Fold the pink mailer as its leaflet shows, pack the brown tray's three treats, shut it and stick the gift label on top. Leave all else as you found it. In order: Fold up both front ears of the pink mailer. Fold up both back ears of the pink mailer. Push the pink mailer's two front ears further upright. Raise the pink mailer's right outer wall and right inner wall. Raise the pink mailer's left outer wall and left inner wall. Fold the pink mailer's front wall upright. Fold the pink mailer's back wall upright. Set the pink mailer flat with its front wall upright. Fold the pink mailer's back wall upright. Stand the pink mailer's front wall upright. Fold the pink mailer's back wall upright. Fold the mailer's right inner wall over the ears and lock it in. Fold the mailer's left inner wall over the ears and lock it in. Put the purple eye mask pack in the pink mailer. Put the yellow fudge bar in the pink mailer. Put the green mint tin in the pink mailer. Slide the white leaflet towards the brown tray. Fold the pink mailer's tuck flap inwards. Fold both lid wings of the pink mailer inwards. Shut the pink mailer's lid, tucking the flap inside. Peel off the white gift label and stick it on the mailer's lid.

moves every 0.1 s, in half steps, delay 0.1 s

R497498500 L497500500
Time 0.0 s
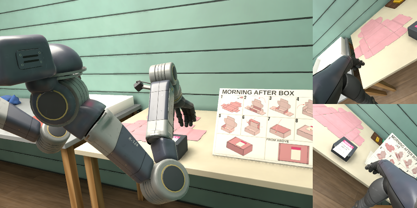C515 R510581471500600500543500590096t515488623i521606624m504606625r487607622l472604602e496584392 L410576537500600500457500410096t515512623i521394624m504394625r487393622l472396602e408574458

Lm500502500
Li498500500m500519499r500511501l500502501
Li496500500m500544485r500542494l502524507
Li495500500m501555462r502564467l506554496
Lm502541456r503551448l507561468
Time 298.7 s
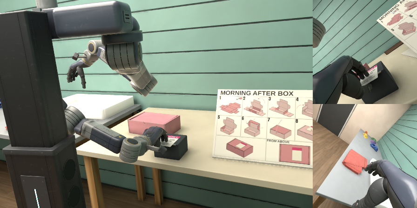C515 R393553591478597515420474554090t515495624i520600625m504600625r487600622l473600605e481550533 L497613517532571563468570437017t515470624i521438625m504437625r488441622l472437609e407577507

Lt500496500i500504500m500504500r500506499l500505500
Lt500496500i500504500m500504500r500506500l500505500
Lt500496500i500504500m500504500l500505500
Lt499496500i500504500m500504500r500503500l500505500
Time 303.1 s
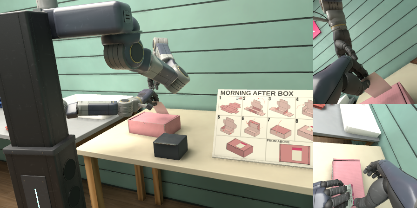C515 R495572604502598483468517593070t515504625i521589625m504589625r487590622l473590609e515547520 L490587598542560568468580449000t515459623i521447624m504447624r488449621l472448609e382572538

R573564474492512494500 L489498560
R570568471493512495500 L493498519
R569568469493514495500
R562564470495512494500
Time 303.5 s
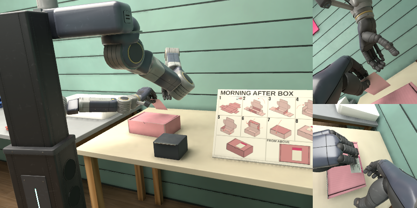C515 R511587599504597476478524595070t515504625i521589625m504589625r487590622l473590609e518553512 L489587606543560567467580450000t515459623i521447624m504447624r488449621l472448609e381570541

R537540481496506495500
hold
hold
hold
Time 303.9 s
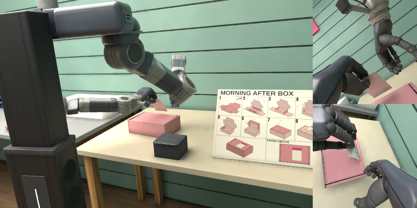C515 R516593596505597474481526595070t515504625i521589625m504589625r487590622l473590609e518555510 L489587606543560567468580450000t515459623i521447624m504447624r488449621l472448609e381570541

hold
hold
R496496498
R494496500 L499496498
hold
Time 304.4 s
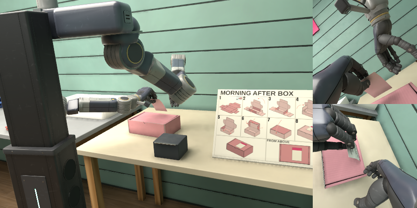C515 R516593596505597474481526595070t515504625i521589625m504589625r487590622l473590609e518555510 L489587606543560567468580450000t515459623i521447625m504447624r488449621l472448609e381570541

hold
hold
L494516500509502495500
L492534499516504491500
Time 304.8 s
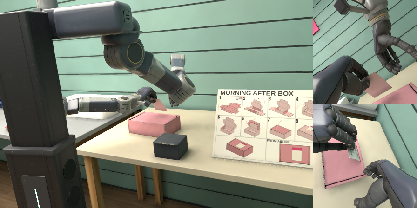C515 R516592597505597474481526595070t515504625i521589625m504589625r487590622l473590609e518555510 L489586606543560567468580450000t515459623i521447625m504447624r488449621l472448609e381570541

L492538497512504492500
L495530494506502495500
L493526492502500499500
R491500502 L492526488
